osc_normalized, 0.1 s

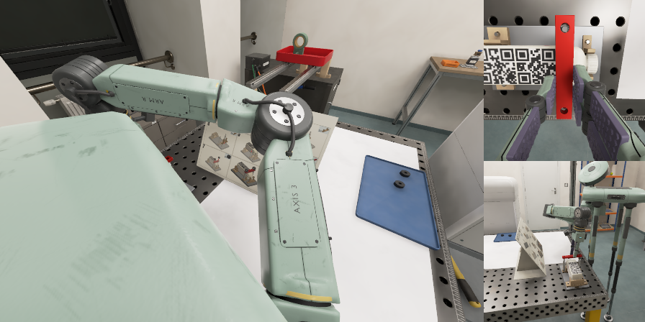R 228 524 142, 13 5 -99, 34 -94 0, 19. Base. Head 52 41. Camera 208 66 493, 46 59 -66, 79 -62 0

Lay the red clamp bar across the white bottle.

[-0.001, 0.001, -0.024, 0.000, 0.000, 0.000, 0.82, 0.000, 0.000, 0.000, 0.000, 0.000]
